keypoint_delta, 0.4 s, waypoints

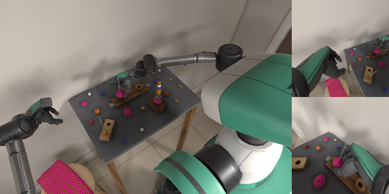R -131 778 604, -23 91 -34, -83 0 57, 27, tips 15 17 124, 15 74 125, 6 43 68, -10 41 61, -21 40 55. L -321 620 371, 34 91 26, 59 1 -81, 13, tips 15 -27 124, 15 -66 125, 6 -44 74, -10 -40 66, -22 -39 59. Base. Camera 841, -1 81 59, 100 1 0

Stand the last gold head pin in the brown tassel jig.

R502498500504500497496500503t500497500i500504500m500500505r500500503l500500503 L500499500t500500500i499500500m500500500l500500500 B500500500
